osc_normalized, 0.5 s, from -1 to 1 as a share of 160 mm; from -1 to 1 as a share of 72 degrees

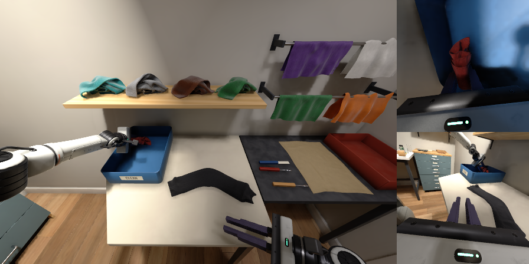R 306 -97 88, 41 86 -31, 90 -43 0, 17. L 765 373 40, 74 -1 -67, -67 0 -74, 29. Base. Head 0 38. Camera 157 0 575, 79 0 -61, 0 -100 0

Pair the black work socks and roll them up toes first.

[0.000, 0.000, 0.000, 0.000, 0.000, 0.000, 0.74, 0.019, 0.002, 0.025, 0.000, 0.000, 0.000, 0.22, 0.000, 0.000, 0.000, 0.000, 0.000]
